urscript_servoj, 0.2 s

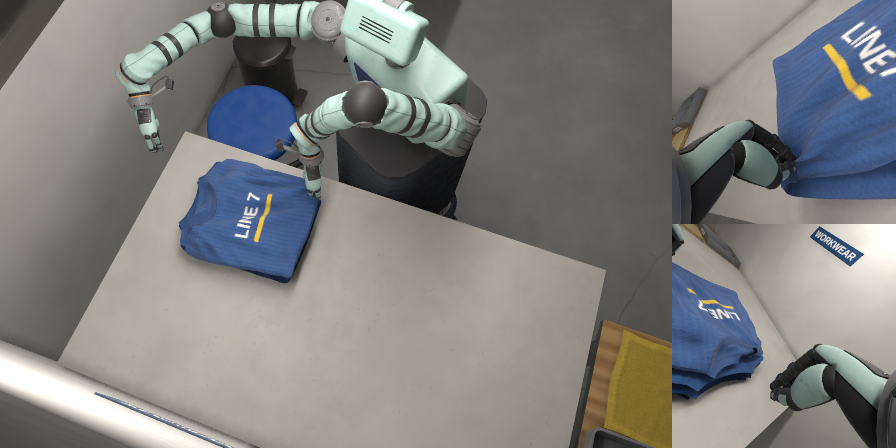R joints 76 66 -48 63 143 -77 -32, 650 -293 192, 13 22 -97, 49 83 26, 0, tips 12 35 104, 18 42 105, 3 41 105. L joints 150 17 -129 115 137 -60 173, 385 26 95, -9 -18 -98, -43 -88 21, 0, tips 13 -37 102, 19 -47 105, 3 -46 104. Torso joints 188. Base. Camera 775 640 1546, -24 -31 -92, -77 64 -2
servoj([1.3328, 1.1495, -0.8355, 1.0944, 2.5036, -1.3422, -0.5626]) # right
rq_move(255) # right
set_thumb([0.012, 0.035, 0.104]) # right
set_index([0.018, 0.042, 0.105]) # right
set_middle([0.003, 0.041, 0.105]) # right
servoj([2.6255, 0.2925, -2.2474, 2.0156, 2.3884, -1.0406, 3.0145]) # left
rq_move(255) # left
set_thumb([0.013, -0.037, 0.102]) # left
set_index([0.019, -0.047, 0.105]) # left
set_middle([0.003, -0.046, 0.104]) # left
set_torso([0.188])
set_base([0.000, 0.000, 0.0000])

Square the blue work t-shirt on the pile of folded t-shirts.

servoj([1.3325, 1.1486, -0.8358, 1.0934, 2.5031, -1.3419, -0.5632]) # right
set_thumb([0.012, 0.039, 0.103]) # right
set_index([0.017, 0.039, 0.105]) # right
set_middle([0.003, 0.040, 0.105]) # right
servoj([2.6377, 0.2917, -2.2594, 2.0441, 2.3737, -1.0067, 3.0130]) # left
rq_move(254) # left
set_thumb([0.017, -0.063, 0.087]) # left
set_index([0.016, -0.026, 0.094]) # left
set_middle([0.004, -0.038, 0.100]) # left
set_base([0.000, 0.000, 0.0003])
